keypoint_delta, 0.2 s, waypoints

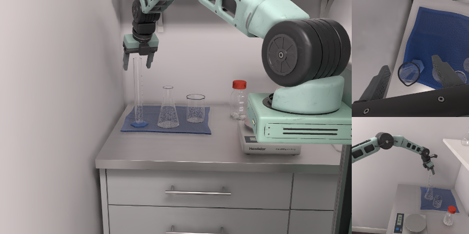R -138 280 1452, -19 88 44, 91 0 41, 75. Camera 509, 0 31 95, 100 0 0

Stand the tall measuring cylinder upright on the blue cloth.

R501482500499499500499499500
